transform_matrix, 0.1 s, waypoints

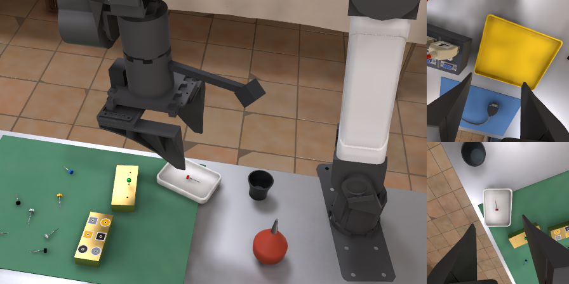R 289 -360 79, -10 6 -99, 33 94 2, 71. L 397 297 115, -5 -4 -100, 6 100 -4, 75. Camera 320 157 609, -8 -70 -71, -100 4 8
right matrix: -0.938 0.332 -0.101 0.289 0.327 0.943 0.059 -0.360 0.115 0.022 -0.993 0.079; gripper: 0.071
left matrix: -0.997 0.058 -0.049 0.397 0.060 0.997 -0.041 0.297 0.046 -0.044 -0.998 0.115; gripper: 0.075

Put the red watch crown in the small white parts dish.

right matrix: -0.941 0.334 -0.050 0.284 0.332 0.942 0.046 -0.358 0.063 0.027 -0.998 0.098; gripper: 0.075
